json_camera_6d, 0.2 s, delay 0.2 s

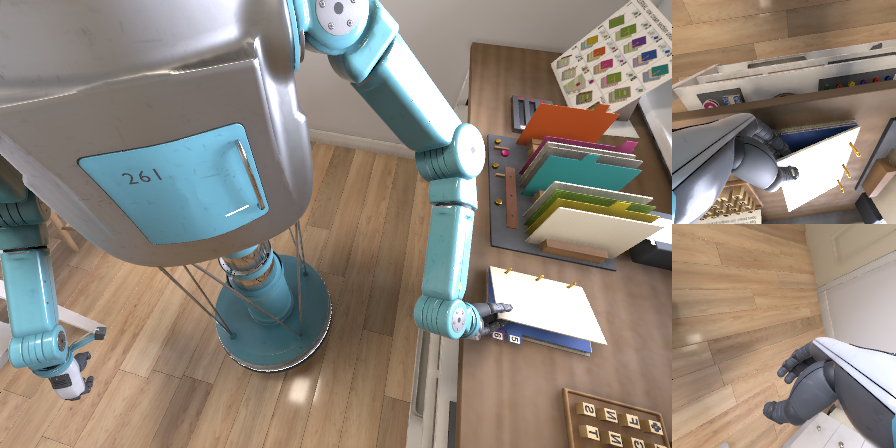R -622 362 774, -37 12 92, 7 99 -10, 40, tips 15 19 125, 21 74 125, 4 75 126. L 357 187 661, 95 -19 25, 2 -74 -67, 9, tips 15 -35 124, 20 -59 124, 6 -59 124. Base. Camera 1464, 0 -55 -84
{"right": {"position": [-0.622, 0.362, 0.774], "rotation": [0.928, -0.030, 0.371, 0.071, 0.992, -0.099], "gripper": 0.040, "thumb": [0.015, 0.019, 0.125], "index": [0.021, 0.074, 0.125], "middle": [0.004, 0.075, 0.126]}, "left": {"position": [0.357, 0.187, 0.661], "rotation": [-0.311, -0.640, 0.703, 0.023, -0.744, -0.668], "gripper": 0.009, "thumb": [0.015, -0.035, 0.124], "index": [0.020, -0.059, 0.124], "middle": [0.006, -0.059, 0.124]}, "base": [0.000, 0.000, 0.000]}

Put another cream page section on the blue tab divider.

{"right": {"position": [-0.622, 0.361, 0.774], "rotation": [0.928, -0.030, 0.371, 0.072, 0.992, -0.099], "gripper": 0.041, "thumb": [0.015, 0.019, 0.125], "index": [0.021, 0.074, 0.126], "middle": [0.004, 0.075, 0.126]}, "left": {"position": [0.347, 0.189, 0.659], "rotation": [-0.310, -0.640, 0.703, 0.024, -0.744, -0.667], "gripper": 0.008, "thumb": [0.015, -0.035, 0.123], "index": [0.020, -0.059, 0.124], "middle": [0.006, -0.058, 0.124]}, "base": [0.000, 0.000, 0.000]}
